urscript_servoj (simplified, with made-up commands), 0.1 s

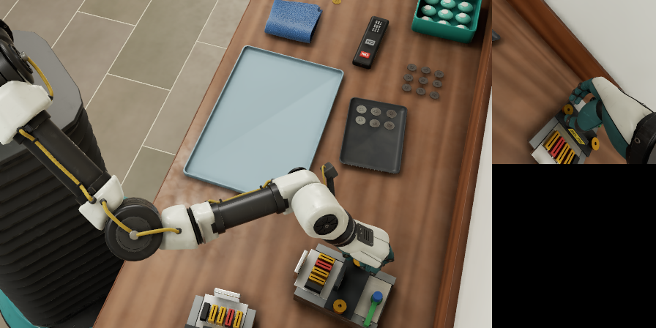R joints 15 53 72 33 -60 30, 455 -661 74, 0 0 -100, 77 -64 0, 31, tips 15 24 124, 23 70 125, 6 70 125, -10 41 66, -21 39 60. Torso joints 380. Base. Camera -15 -950 1192, 30 45 -84, 83 -56 0
servoj([0.2698, 0.9198, 1.2496, 0.5727, -1.0445, 0.5186])
rq_move(172)
set_thumb([0.015, 0.024, 0.124])
set_index([0.023, 0.070, 0.125])
set_middle([0.006, 0.070, 0.125])
set_ring([-0.010, 0.041, 0.066])
set_little([-0.021, 0.039, 0.060])
set_torso([0.380])
set_base([0.000, 0.000, 0.0000])

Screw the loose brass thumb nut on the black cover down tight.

servoj([0.2708, 0.9755, 1.2032, 0.8431, -0.9635, 0.1370])
set_thumb([0.015, 0.025, 0.124])
set_base([0.000, 0.000, -0.0002])
